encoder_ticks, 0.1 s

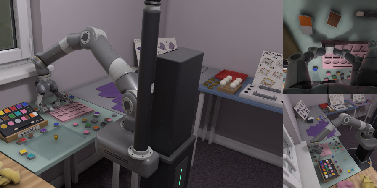R joints 16 55 21 70 -44 81 80, 692 -61 24, -18 -4 -98, -10 -99 6, 19, tips 0 -24 158, 30 118 162, 0 19 160, -30 118 162. Torso joints 656. Base. Camera -504 877 756, 50 -78 -39, -83 -56 7
2231,2674,2284,2850,1544,2967,2963,19,0,-24,158,30,118,162,0,19,160,-30,118,162,656,0,0,2048

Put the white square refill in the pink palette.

2230,2678,2283,2851,1546,2961,2966,16,0,-22,157,30,119,162,0,18,159,-30,119,162,656,0,0,2048
